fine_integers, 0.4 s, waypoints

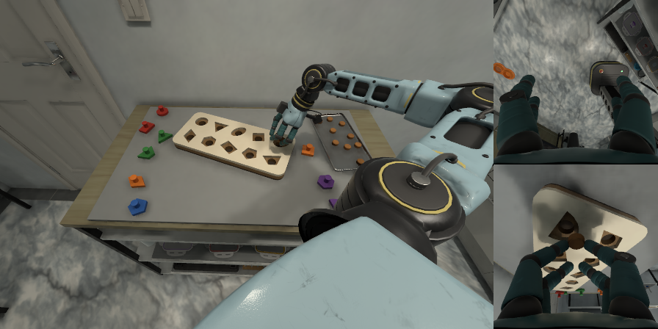R 394 -462 88, 26 26 -93, -71 70 0, 19, tips 18 -17 131, 19 19 131, -19 12 129, -19 -11 130. L 382 421 247, 0 0 -100, 0 -100 0, 112, tips 19 66 131, 19 -66 131, -19 -66 131, -19 66 131. Base. Head -43 51. Camera 107 -52 546, 46 -43 -78, -68 -73 0
39368,-46214,8781,-10698,25702,2084,1913,1829,-1653,13125,1857,1879,13072,-1857,1169,12896,-1857,-1114,12951,38182,42095,24667,-31409,0,24,11170,1855,6609,13105,1857,-6604,13106,-1857,-6603,13107,-1857,6614,13101,0,0,0,-7528,8919

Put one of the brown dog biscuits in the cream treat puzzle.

53186,-35625,8849,-10654,25615,2064,432,1829,-1173,13022,1857,1099,12809,-1857,1134,12881,-1857,-1165,12901,38188,42098,24646,-31420,-2,14,11170,1855,6609,13105,1857,-6604,13106,-1857,-6603,13107,-1857,6614,13101,9,22,5,-7526,8919
